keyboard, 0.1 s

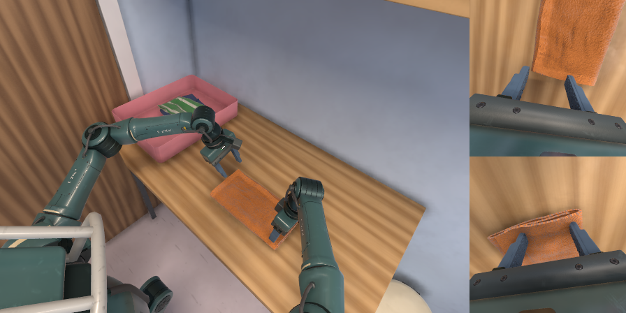R 151 690 360, -14 99 4, -70 -7 -71, 71. L -2 623 551, 37 93 2, -67 28 -69, 61. Base. Camera 1475, 1 72 69, 100 -2 0

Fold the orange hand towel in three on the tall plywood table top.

R> d1 r4 w1 x3
